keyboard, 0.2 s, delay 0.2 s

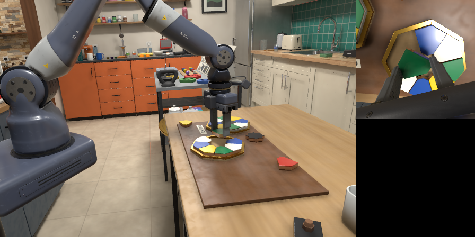R 117 282 744, 1 100 0, 48 0 -88, 48. Base. Camera 348, -2 30 95, 100 5 0

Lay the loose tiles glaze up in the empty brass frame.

> a3 f2 w5 x10
